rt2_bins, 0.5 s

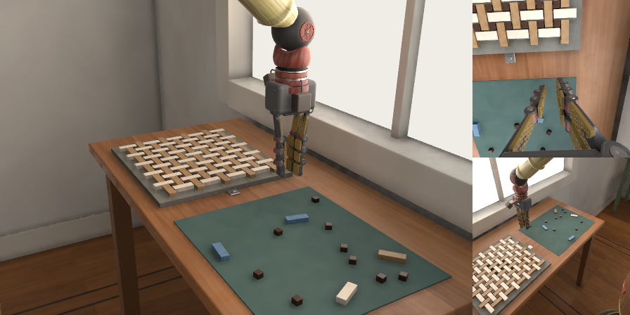R 756 -178 67, 0 0 -100, 94 -33 0, 21. Camera -22 -734 469, 69 62 -38, 67 -74 0

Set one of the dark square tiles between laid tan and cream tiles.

0 135 80 110 128 128 128 215
